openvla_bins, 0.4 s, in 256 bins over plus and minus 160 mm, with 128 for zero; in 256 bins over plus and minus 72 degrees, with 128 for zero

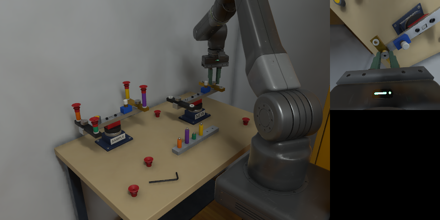R 224 -131 1257, 2 90 44, -98 12 -18, 24. Base. Camera 1380, -2 -90 -44

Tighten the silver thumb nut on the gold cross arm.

128 128 128 130 203 166 1 128 128 128
